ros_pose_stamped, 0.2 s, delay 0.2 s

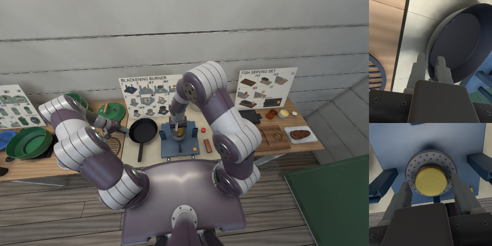R 364 -4 132, 0 1 -100, 0 -100 -1, 68. L 426 351 65, 7 -47 -88, 13 -87 47, 19. Base. Camera 11 -4 805, 51 -5 -86, -10 -100 0
right_pose: {position: {x: 0.3639, y: -0.0037, z: 0.1324}, orientation: {x: -1.000, y: -0.001, z: -0.002, w: 0.004}}
right_gripper: {position: 0.0678}
left_pose: {position: {x: 0.4256, y: 0.3513, z: 0.0646}, orientation: {x: 0.967, y: 0.074, z: 0.017, w: 0.243}}
left_gripper: {position: 0.0191}
base: {forward: 0.0000, left: 0.0000, turn_left: 0.000}

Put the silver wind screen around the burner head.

right_pose: {position: {x: 0.4017, y: -0.0417, z: 0.1642}, orientation: {x: -0.994, y: 0.105, z: 0.002, w: 0.002}}
left_pose: {position: {x: 0.4253, y: 0.3512, z: 0.0649}, orientation: {x: 0.967, y: 0.074, z: 0.017, w: 0.243}}
